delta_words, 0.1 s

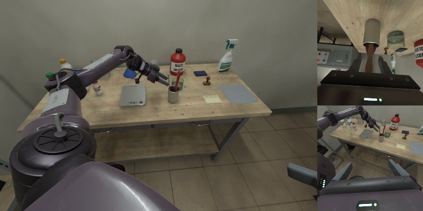R 250 196 91, -43 60 68, 84 -1 54, 110. L 44 431 630, 81 58 6, -8 1 100, 50. Camera 595, 0 71 70, 100 0 0

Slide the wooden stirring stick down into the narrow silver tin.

R right 0 tipaway 0 L left 13 up 10 tipaway 0
